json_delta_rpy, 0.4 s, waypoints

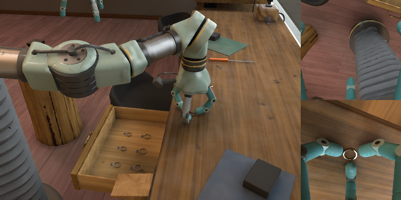R 607 -485 210, 0 0 -100, 82 57 0, 28, tips 0 -22 132, 19 11 132, -19 11 132. L 531 -19 400, 0 0 -100, 0 -100 0, 142, tips 0 82 147, 71 -41 147, -71 -41 147. Camera 190 -926 670, 45 69 -56, 83 -56 -2

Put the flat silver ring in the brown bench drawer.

{"right": {"position": {"x": -0.2, "y": -0.3, "z": -2.6}, "rotation": {"roll": -0.2, "pitch": 0.0, "yaw": 0.0}, "grip": 0.11, "thumb": {"thumb_x": 0.0, "thumb_y": 7.3, "thumb_z": 0.4}, "index": {"index_x": -6.0, "index_y": -3.3, "index_z": 0.4}, "middle": {"middle_x": 6.0, "middle_y": -3.3, "middle_z": 0.5}}, "left": {"position": {"x": 0.2, "y": -0.3, "z": -0.1}}}
